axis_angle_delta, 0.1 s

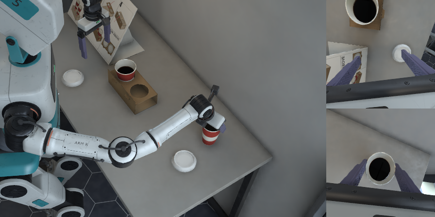R 715 -109 106, 38 32 -87, 66 -76 0, 79. L 297 302 158, 0 0 -100, -76 -65 0, 121. Base. Camera 298 -1041 1428, 14 61 -78, 99 -16 5

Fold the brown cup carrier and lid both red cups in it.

right position: -0.3 0.4 1.9; rotation: 0.62 -0.78 -0.01 0.2; gripper: 7.8
left position: 0.0 0.0 0.0
base: 0.0 0.0 0.0
